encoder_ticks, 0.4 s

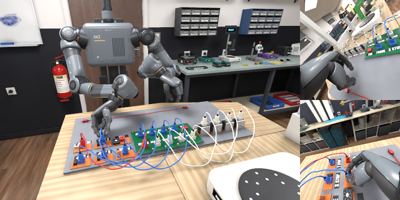R joints 31 -1 -44 79 -24 -107 167, 608 -46 55, 72 2 -69, -23 -94 -27, 0, tips 14 35 123, 24 58 125, 6 45 63, -14 42 56. L joints -2 41 -28 135 -15 -108 73, 437 305 97, 6 22 -97, -71 -68 -19, 11, tips 16 -27 123, 25 -65 125, 6 -44 74, -13 -40 66. Torso joints 690. Base. Camera 1190 36 444, -90 17 -41, 19 98 -1
2401,2034,1551,2943,1774,836,3945,0,14,35,123,24,58,125,6,45,63,-14,42,56,2023,2512,1730,3587,1876,821,2881,11,16,-27,123,25,-65,125,6,-44,74,-13,-40,66,690,0,0,2048

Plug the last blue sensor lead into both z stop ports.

2398,2033,1554,2927,1781,853,3958,0,18,48,119,23,45,120,6,45,64,-13,42,56,2026,2511,1729,3583,1877,821,2881,11,16,-27,123,26,-65,125,6,-44,74,-13,-40,66,690,0,0,2048
